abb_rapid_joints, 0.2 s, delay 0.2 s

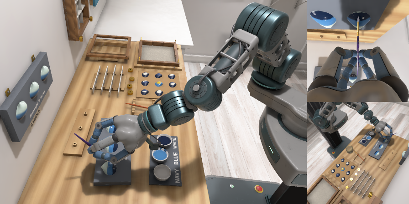R joints 45 -90 44 93 28 -5 -20, 713 187 114, 80 12 -59, 29 77 56, 12, tips 0 -15 157, 15 0 157, 0 16 157, -16 0 157. Torso joints 574. Base. Camera 563 620 670, 1 -77 -64, -99 -7 8
MoveAbsJ [45.1,-89.7,44.5,92.8,28.3,-4.9,-20.5], vmax, fine, tool0;
g_MoveTo 11.6;
Set_thumb [0.0,-15.0,156.9];
Set_index [15.4,0.0,157.0];
Set_middle [0.0,15.5,156.8];
Set_ring [-15.8,0.0,156.7];
Set_torso [573.8];
Set_base [0.0,0.0,0.0];

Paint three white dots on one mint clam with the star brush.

MoveAbsJ [45.4,-88.4,45.1,92.6,27.1,-5.8,-21.3], vmax, fine, tool0;
g_MoveTo 0.0;
Set_thumb [0.0,-11.4,154.6];
Set_index [8.4,-2.0,153.9];
Set_middle [-1.0,10.4,154.6];
Set_ring [-9.8,-2.0,154.7];
